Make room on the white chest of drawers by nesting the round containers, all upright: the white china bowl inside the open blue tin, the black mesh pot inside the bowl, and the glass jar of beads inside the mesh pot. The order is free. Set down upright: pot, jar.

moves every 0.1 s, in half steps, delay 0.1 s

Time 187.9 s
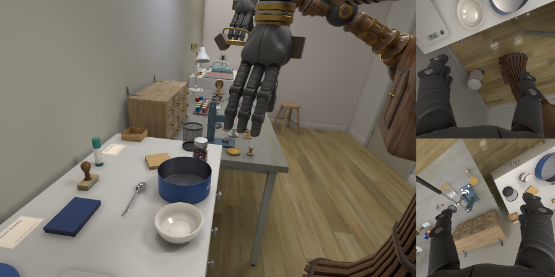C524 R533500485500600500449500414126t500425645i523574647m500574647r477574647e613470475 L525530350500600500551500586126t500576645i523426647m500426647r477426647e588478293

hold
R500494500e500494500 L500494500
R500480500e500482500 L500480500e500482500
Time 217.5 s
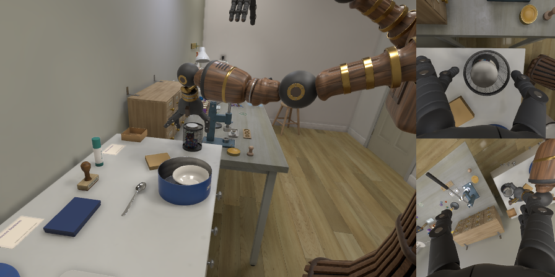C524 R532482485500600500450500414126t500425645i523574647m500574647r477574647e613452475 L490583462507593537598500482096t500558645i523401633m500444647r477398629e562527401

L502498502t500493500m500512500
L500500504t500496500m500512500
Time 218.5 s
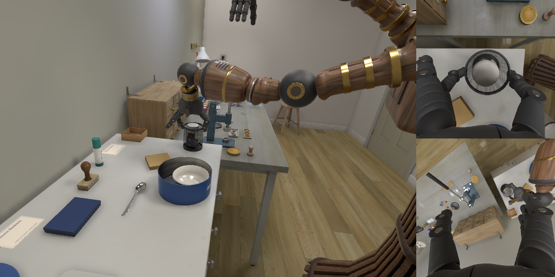C524 R533481485500600500449500414126t500425645i523574647m500574647r477574647e613451475 L490582463507593537598500482072t500549645i523406636m500460647r477404635e562527401

L503444492t500484499r500507504
L504428478r500507504
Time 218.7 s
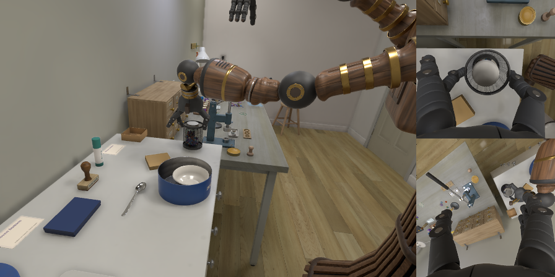C524 R532482486500600500449500414126t500425645i523574647m500574647r477574647e613452475 L490579463507593537598500482071t500549645i523409639m500459647r477409638e562527401

R504496498 L504420460500498500500r500507504
R500500498 L502432438500496500500r500507504
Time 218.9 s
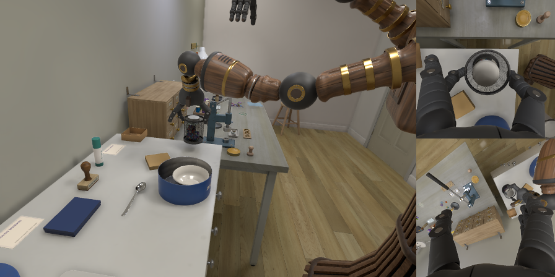C524 R533481485500600500449500414126t500425645i523574647m500574647r477574647e613453476 L490571461506593537598500482071t500549645i523412641m500459647r477413640e562528400

L504448420500494498500r500507503
L507468410500492498500
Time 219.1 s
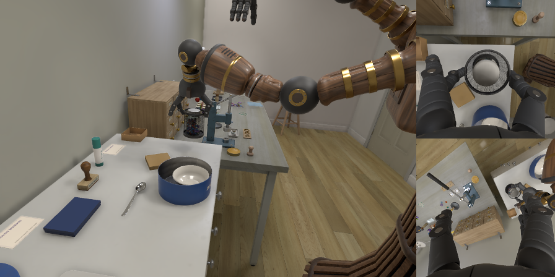C524 R533481485500600500449500414126t500425645i523574647m500574647r477574647e613453476 L490564454505593537599501484071t500549645i523413641m500459647r477417643e562531396

L505484406500492500500
L507494404500494500500
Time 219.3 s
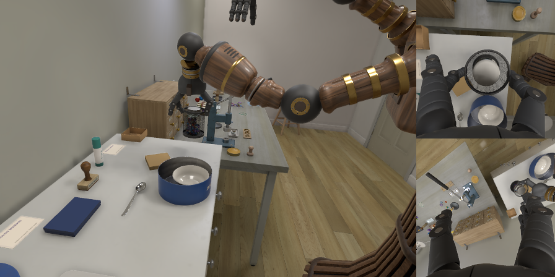C524 R532481485500600500449500414126t500425645i523574647m500574647r477574647e612453476 L491560444505593537599500487071t500549645i523413641m500459647r477421644e561535389

L510496402500494498500
L507498404500492498500
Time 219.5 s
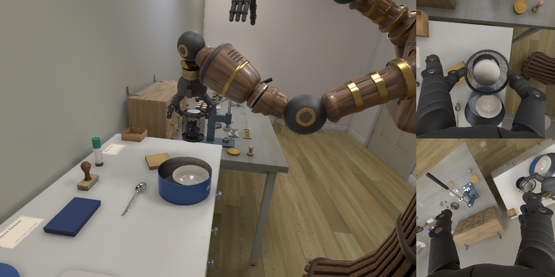C524 R533481485500600500449500414126t500425645i523574647m500574647r477574647e613453476 L491560434503593537599501490071t500549645i523413641m500459647r477422645e562539381

L505498404500492500500
L505498404500494500500
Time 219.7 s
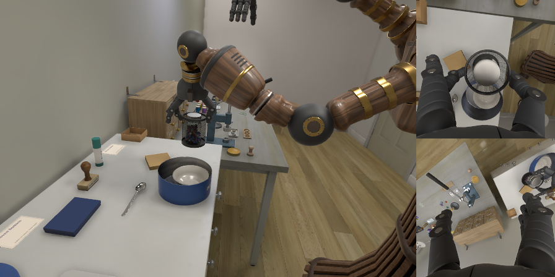C524 R533481485500600500449500414126t500425645i523574647m500574647r477574647e613451475 L492560423503593538600500493071t500549645i523413641m500459647r477422645e562542371

L507500406500494498500
R504498498 L509500412500494498500
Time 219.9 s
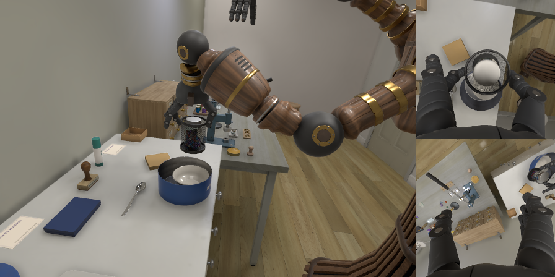C524 R532482485500600500449500414126t500425645i523574647m500574647r477574647e613451475 L492560410501593538600500496071t500549645i523413641m500459647r477422645e564544356

L507502426500494500500
L503508448
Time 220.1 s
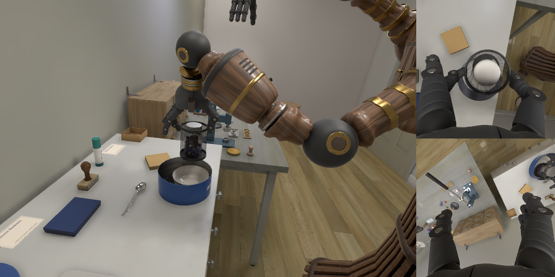C524 R533481485500600500449500414126t500425645i523574647m500574647r477574647e613451475 L493560402501593538600500498071t500549645i523413641m500459647r477422645e564543351

L501512470
L499508486
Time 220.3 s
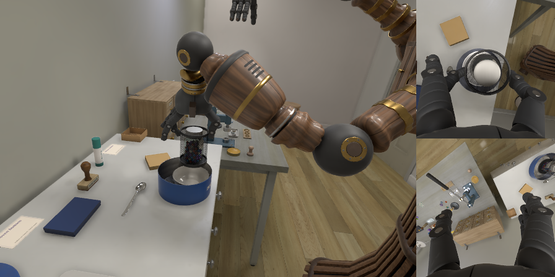C524 R533481485500600500449500414126t500425645i523574647m500574647r477574647e613451475 L494561396500593538600500499071t500549645i523413641m500459647r477422645e566543345

hold
L502498498
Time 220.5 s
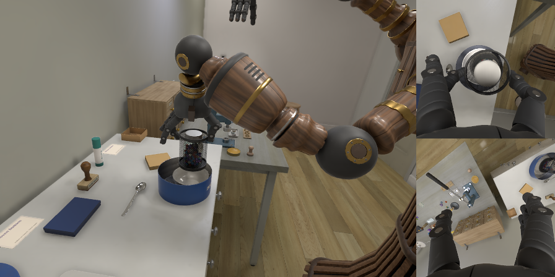C524 R533482485500600500449500414126t500425645i523574647m500574647r477574647e613451475 L493563394500593538600500499071t500549645i523413641m500459647r477422645e566543343

hold
hold
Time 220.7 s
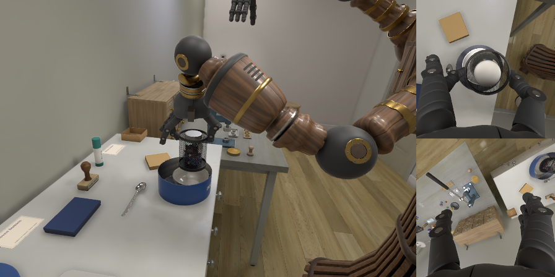C524 R533481485500600500449500414126t500425645i523574647m500574647r477574647e613451475 L493563394500593538600500499071t500549645i523413641m500459647r477422645e566543343

L502496498
L502498498
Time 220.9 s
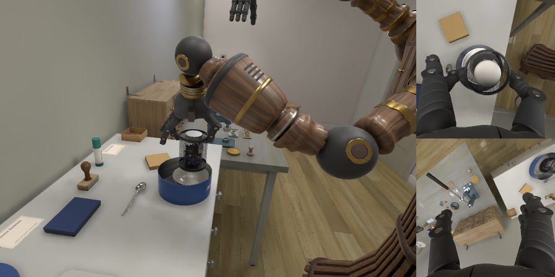C524 R533481485500600500449500414126t500425645i523574647m500574647r477574647e613451475 L493563394500593538600500499071t500549645i523413641m500459647r477422645e566543343

L500508498
L498522498
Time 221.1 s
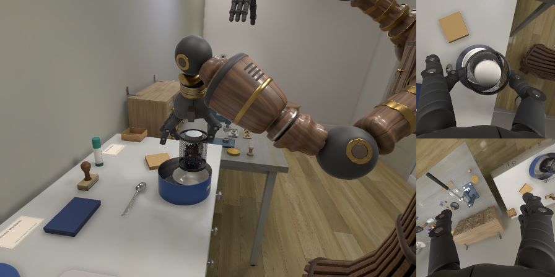C524 R532481485500600500449500414126t500425645i523574647m500574647r477574647e613451475 L493563394500593538600500499071t500549645i523413641m500459647r477422645e566543343

R504496498 L498536498
L498546498
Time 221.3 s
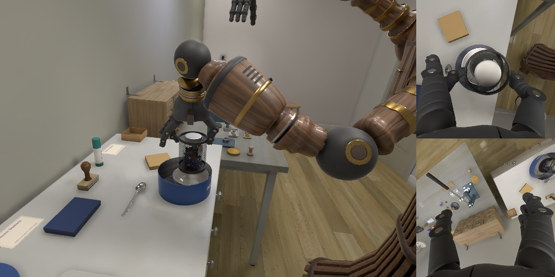C524 R533482485500600500449500414126t500425645i523574647m500574647r477574647e614450475 L493565394501593538600500499071t500549645i523413641m500459647r477422645e567544343

L498544496
R498502500 L496536496
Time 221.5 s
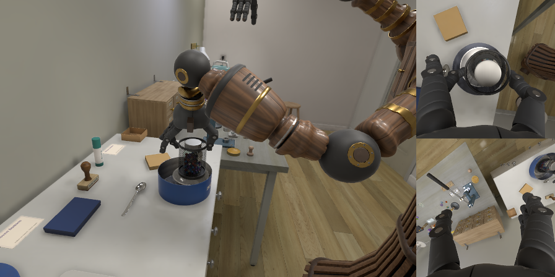C524 R533481485500600500449500414126t500425645i523574647m500574647r477574647e613452475 L493571394500593538600500499071t500549645i523413641m500459647r477422645e568546343

L498526498
L502516500
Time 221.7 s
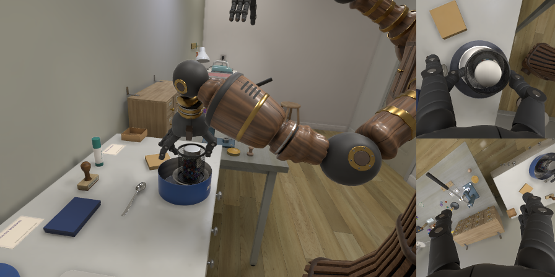C524 R532482485500600500449500414126t500425645i523574647m500574647r477574647e613453475 L492575393501593538600500499071t500549645i523413641m500459647r477422645e569547343

L504506500
hold
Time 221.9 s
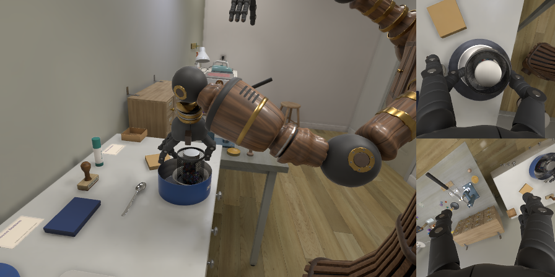C524 R533482485500600500449500414126t500425645i523574647m500574647r477574647e613452475 L492577393500593538600500499071t500549645i523413641m500459647r477422645e570547343

R500498502
hold
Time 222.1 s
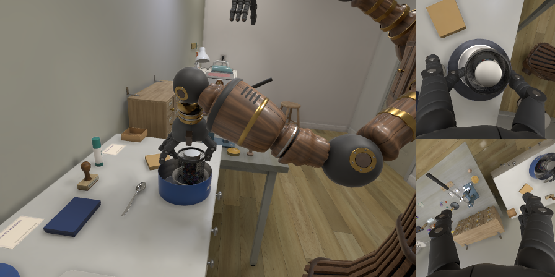C524 R533481485500600500449500414126t500425645i523574647m500574647r477574647e613451475 L493578393500593538600500499071t500549645i523413641m500459647r477422645e570547343

hold
hold
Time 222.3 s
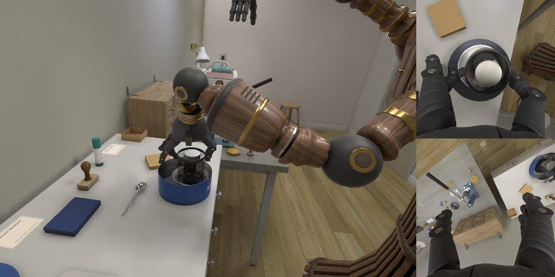C524 R533481485500600500449500414126t500425645i523574647m500574647r477574647e613452476 L493578393500593538600500499071t500549645i523413641m500459647r477422645e570547343

hold
hold
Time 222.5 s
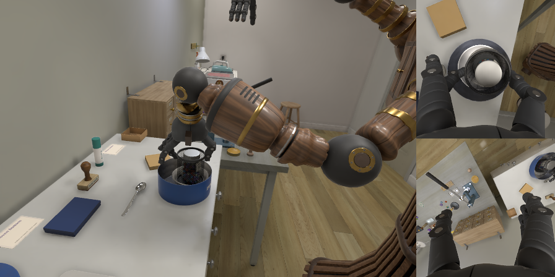C524 R532481485500600500449500414126t500425645i523574647m500574647r477574647e613452475 L492578393500593538600500499071t500549645i523413641m500459647r477422645e570547343

R502498498
R502500502
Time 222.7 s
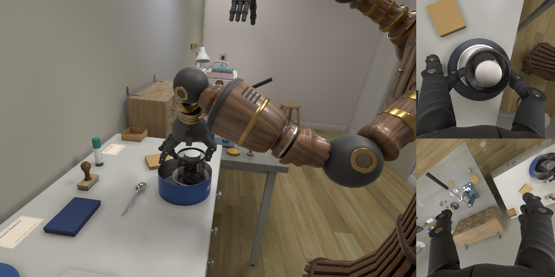C524 R533481485500600500450500414126t500425645i523574647m500574647r477574647e613452475 L493578393500593538600500500071t500549645i523413641m500459647r477422645e570547343

hold
hold
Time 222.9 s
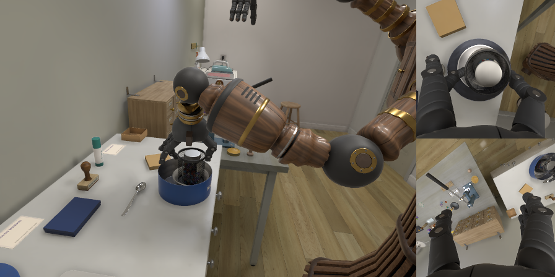C524 R533481485500600500449500414126t500425645i523574647m500574647r477574647e613451475 L493578393500593538600500499071t500549645i523413641m500459647r477422645e570548343

hold
hold
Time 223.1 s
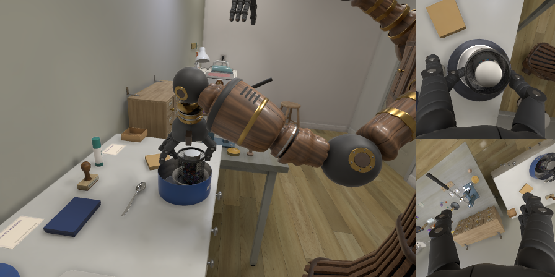C524 R533481485500600500449500414126t500425645i523574647m500574647r477574647e614450475 L493578394500593538600500499071t500549645i523413641m500459647r477422645e570547344

Lm500524495
L502502498t500492500i500499500m500512499
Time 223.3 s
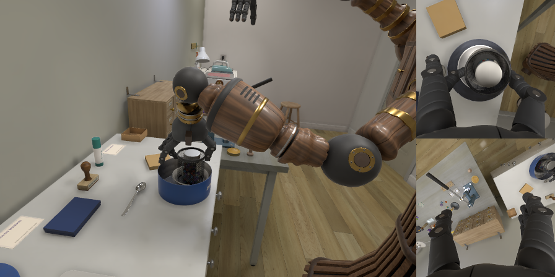C524 R533481485500600500449500414126t500425645i523574647m500574647r477574647e613450475 L492578394500593538600500499071t500549645i523413641m500459647r477422645e570548344

R502498496 L502502496t500501500m500500501
R500498498 Lt500502500m500499500
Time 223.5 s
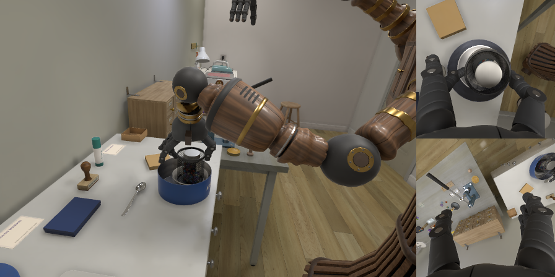C524 R533481486500600500449500414126t500425645i523574647m500574647r477574647e614450475 L493578394500593538600500499072t500549645i523413641m500458647r477422645e570548344

R496500498 L500502498t500503500i500500501m500498500
Lt500504500i500502501m500497500
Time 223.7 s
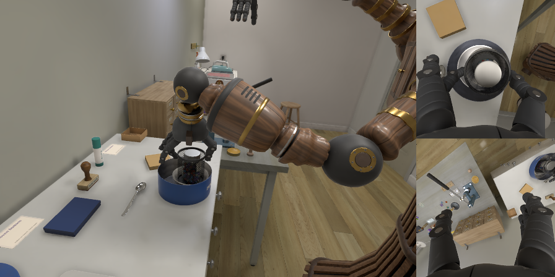C524 R533481485500600500449500414126t500425645i523574647m500574647r477574647e614451475 L493578394500593538600500499075t500550645i523413641m500457647r477422645e570548343

Lt500508500i500495497m500489500r500492496
Lt500510500i500494496m500487500r500484491
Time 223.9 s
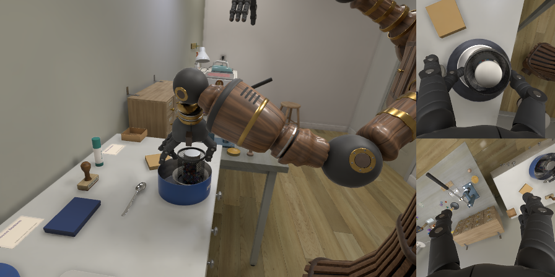C524 R533482485500600500449500414126t500425645i523574647m500574647r477574647e613452475 L493578394500593538600500499078t500552645i523413641m500456647r477422645e570548343

L502496498t500505500i500487490
Li500491493r500488492
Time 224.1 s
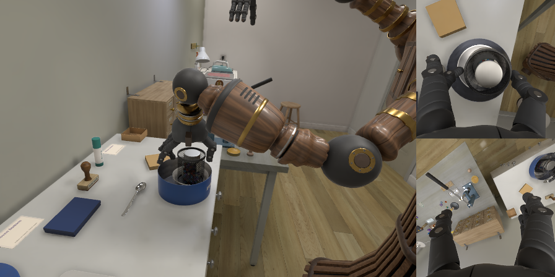C524 R533481485500600500449500414126t500425645i523574647m500574647r477574647e613452475 L493578394500593538600500499091t500557645i523411640m500448647r477415641e570548343

L500500502r500491494
R500500502 Li500495496r500493495
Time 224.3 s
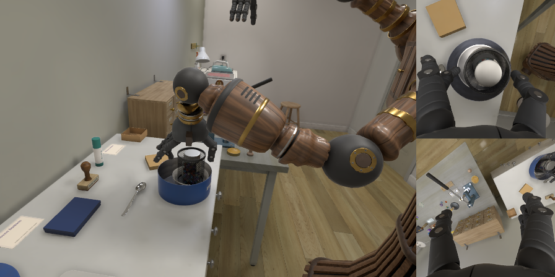C524 R533481485500600500449500414126t500425645i523574647m500574647r477574647e613452475 L493578393500593538600500499096t500558645i523407637m500444647r477407636e570548343

Lr500495496
L502490500r500497497
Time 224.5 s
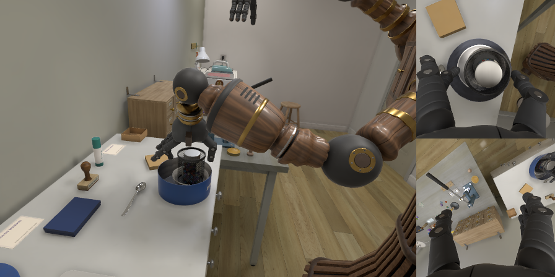C524 R533481485500600500449500414126t500425645i523574647m500574647r477574647e613451475 L492578394500593538600500499097t500558645i523406636m500443647r477401632e570548343

L502478500i500496497
L500462498i500496497
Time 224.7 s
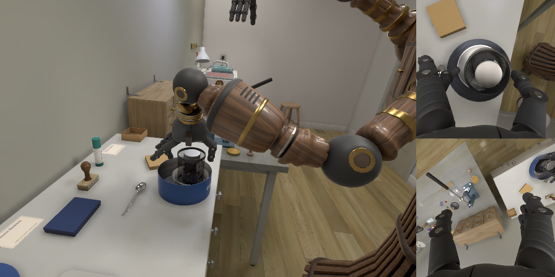C524 R533481485500600500449500414126t500425645i523574647m500574647r477574647e613451475 L493577394500593538600500499097t500558645i523405635m500443647r477399630e570547343

L500444500i500496497
L510430497i500496496
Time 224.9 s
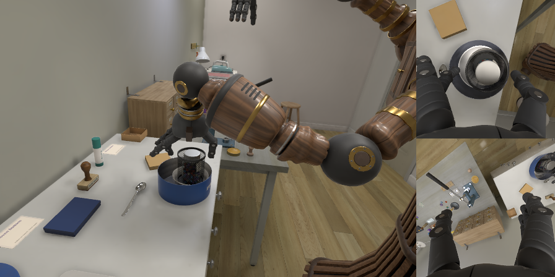C524 R533481485500600500449500414126t500425645i523574647m500574647r477574647e613451475 L493574394500593538600500499097t500558645i523403634m500443647r477398629e569546343

L527424495i500496496
L547428491
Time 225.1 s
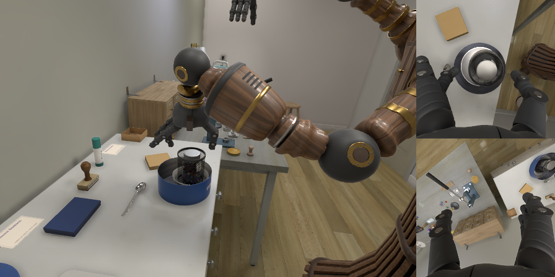C524 R533481485500600500449500414126t500425645i523574647m500574647r477574647e613451475 L493566393500593538600500499097t500558645i523401632m500443647r477398629e567544342

L568440483
L574456483
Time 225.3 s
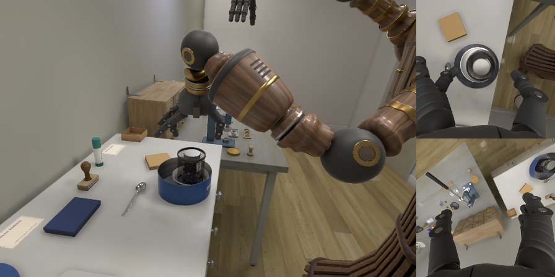C524 R532482485500600500449500414126t500425645i523574647m500574647r477574647e613451475 L498558392500593537600500500097t500558645i523398630m500443647r477398629e568543338

R502498500 L565472489
L549484495
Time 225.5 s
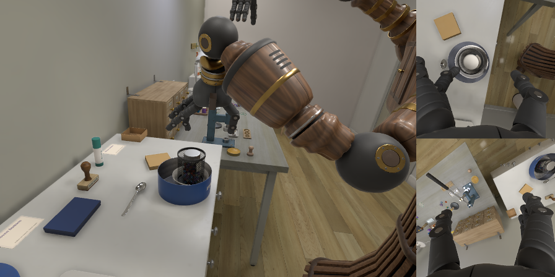C524 R533481485500600500449500414126t500425645i523574647m500574647r477574647e613451475 L507553390499593537600501500097t500558645i523398629m500443647r477398629e570541330

L532492497
L519496496
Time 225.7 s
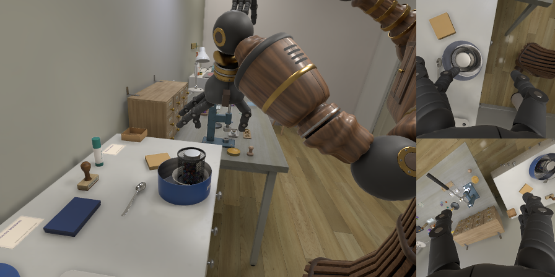C524 R533481485500600500449500414126t500425645i523574647m500574647r477574647e613451475 L512551389500593537600501500097t500558645i523398629m500443647r477398629e572540324

L508498497
L504498498
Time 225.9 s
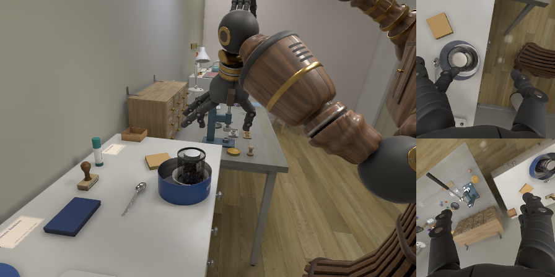C524 R533482485500600500449500414126t500425645i523574647m500574647r477574647e613451475 L514551389500593537600500499097t500558645i523398629m500443647r477398629e573539322

R500498498 L502498496
hold
